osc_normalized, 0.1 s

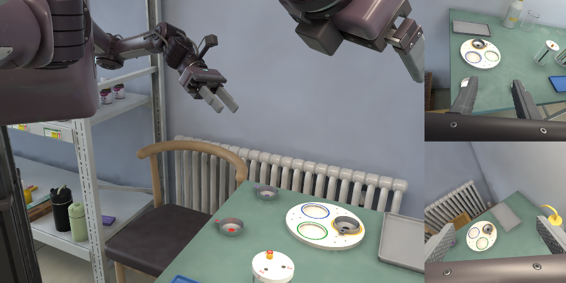R 433 -460 402, 77 32 -56, 27 -95 -17, 110. L 419 -23 206, 33 -82 -48, -85 -47 22, 45. Camera 121 -820 473, 29 88 -38, 95 -31 1

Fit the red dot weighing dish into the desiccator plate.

[0.000, 0.000, 0.000, 0.000, 0.000, 0.000, -1.00, -0.077, -0.100, -0.071, 0.046, -0.021, 0.076, 0.17]
